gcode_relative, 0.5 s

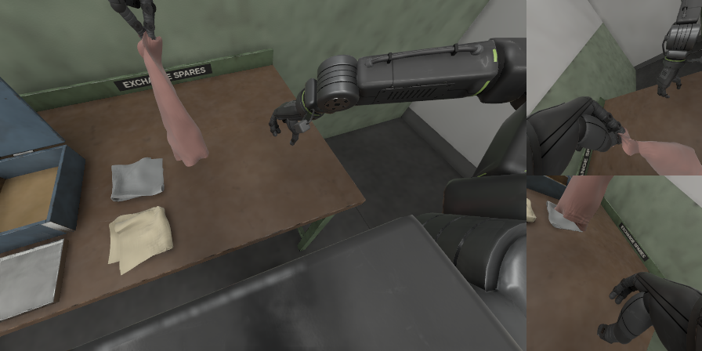R 438 -199 158, -5 -2 -100, 90 43 -6, 41, tips 13 13 104, 20 66 105, 5 66 105, -8 34 55, -18 33 50. L 518 29 399, -1 0 -100, -57 82 0, 0, tips 10 -36 104, 20 -41 105, 5 -41 105, -9 -36 47, -18 -35 43. Base. Head -20 58. Camera 118 -24 546, 50 -18 -85, -34 -94 0

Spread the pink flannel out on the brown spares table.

T1 G91 G1 X0.0 Y0.0 Z0.0 A0.0 B0.0 C0.0 S40.4
T2 G91 G1 X0.0 Y0.0 Z0.0 A0.0 B0.0 C0.0 S0.1
